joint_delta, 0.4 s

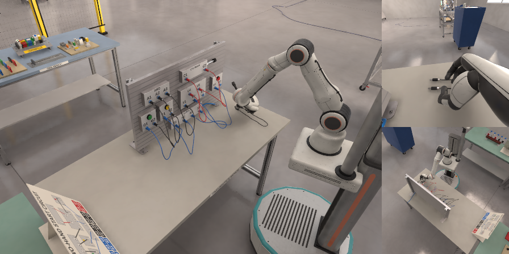R joints 3 35 114 130 -62 26, 592 -229 50, 46 -33 -83, -61 -79 -3, 10, tips 24 44 155, 25 89 157, 9 61 105, -14 57 94, -30 55 84. Torso joints 531. Base. Camera 130 1257 1093, 39 -68 -63, -86 -51 1

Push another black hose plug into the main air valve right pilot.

R492525472539470495501t500500500i500499500m500500500r500500500l500501499 B500500500
